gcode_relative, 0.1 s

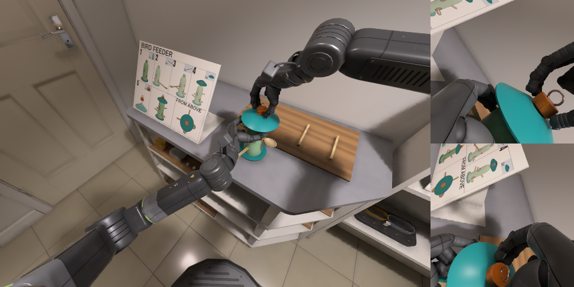R 553 -126 198, 0 -1 -100, 89 45 -1, 36, tips 15 21 125, 24 72 125, 6 72 125, -10 41 64, -22 39 58. L 550 -121 128, 44 -90 -5, -90 -44 0, 62, tips 15 -7 125, 24 -84 126, 6 -85 125, -10 -43 56, -22 -42 51. Base. Camera 143 1 506, 66 2 -75, 3 -100 -1

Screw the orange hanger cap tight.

T1 G91 G1 X0.2 Y0.6 Z-0.1 A-0.2 B0.0 C9.4 S36.2
T2 G91 G1 X0.0 Y0.0 Z0.0 A0.0 B0.0 C0.0 S47.6
